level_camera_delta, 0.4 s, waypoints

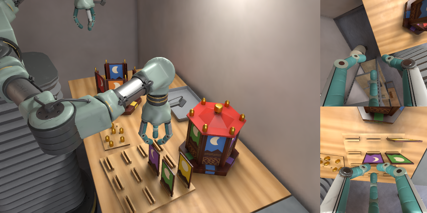R 7 552 570, 0 100 0, -1 0 -100, 17, tips 0 -17 147, 14 8 147, -14 9 147. L -349 430 1240, 0 100 0, 55 0 -83, 43, tips 0 30 147, 25 -15 147, -25 -15 147. Base. Camera 713, 2 60 80, 100 -4 0

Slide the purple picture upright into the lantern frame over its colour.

R499506502500500500501t500500500i500500500m500500501 L500500500500500500501i500500500m500500500 B500500500
